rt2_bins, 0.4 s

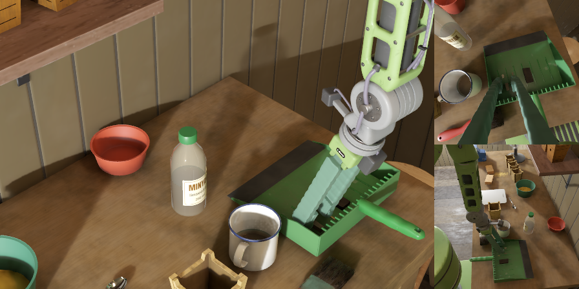R 149 -399 41, -4 -32 -95, -99 13 0, 27. Camera 937 113 933, -56 -54 -63, -70 71 1

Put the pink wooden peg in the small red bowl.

0 128 128 118 128 128 128 205
